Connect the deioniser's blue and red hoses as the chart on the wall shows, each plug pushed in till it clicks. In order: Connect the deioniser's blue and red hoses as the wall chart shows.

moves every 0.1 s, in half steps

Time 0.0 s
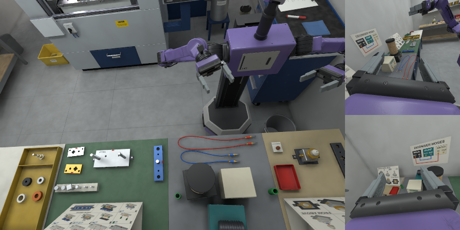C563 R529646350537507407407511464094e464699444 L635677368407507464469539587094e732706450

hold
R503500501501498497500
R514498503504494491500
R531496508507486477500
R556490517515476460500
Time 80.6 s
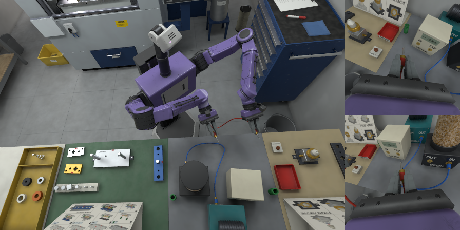C563 R529732330529557423406501465015e448669330 L584731330522562425404501473015e582684455

R406500458503550503500 L469510429503550503500
R407502459504550504500 L467510430501548501500
R416502462504546504500 L470510436501544501500
R427502469503538503500 L472510445501540501500
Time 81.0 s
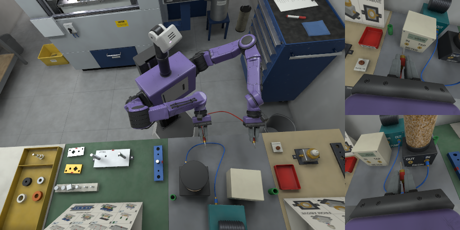C563 R514732323507558419400501492015e444666331 L580732319501563423400501500015e584687446

R453500480503524503500 L482506462501528501500
hold
L495500494
R499500501500502500500
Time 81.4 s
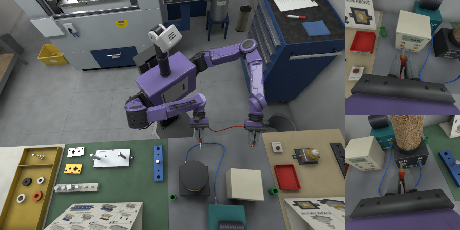C563 R510732321500559419400500500015e442666330 L578733316493564423400501509015e585690441

R499500501
hold
hold
hold
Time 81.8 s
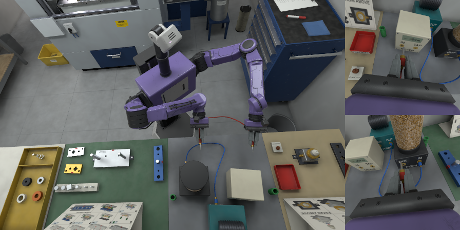C563 R510733321500559419400500500015e442666331 L578733316493564423400500509015e585690441

hold
hold
hold
hold
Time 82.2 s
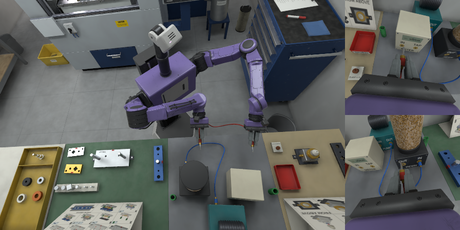C563 R510733321500559419400500500015e442666331 L578733316493564423400500509015e585690441

hold
hold
hold
hold
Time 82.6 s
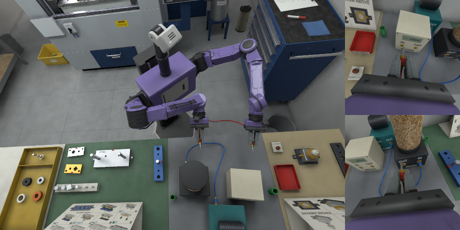C563 R510733321500559419400500500015e442666330 L578733316493564423400500509015e585690441

hold
hold
hold
hold
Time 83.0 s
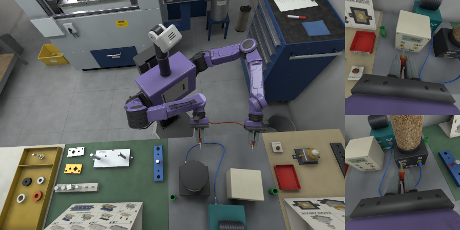C563 R510733321500559419400500500015e442666330 L578733316493564423400500509015e585690441

hold
hold
hold
hold
